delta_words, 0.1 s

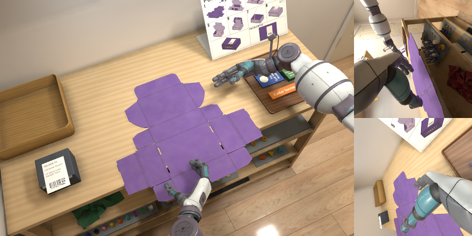R 140 902 744, -85 7 -52, -32 72 62, 119, tips 21 -14 152, 30 130 154, 6 130 155. L -30 958 379, -53 47 71, -79 2 -61, 91, tips 21 -2 153, 29 -114 155, 6 -114 155. Base. Camera 1808, -4 84 54, 100 5 0

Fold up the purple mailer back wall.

R left 5 down 13 away 13 tipnear 6 cw 4 tipleft 5t500500500i500500500m500500500 L right 26 down 12 away 6 tipaway 3 cw 8 tipleft 6 close 1 B500500500
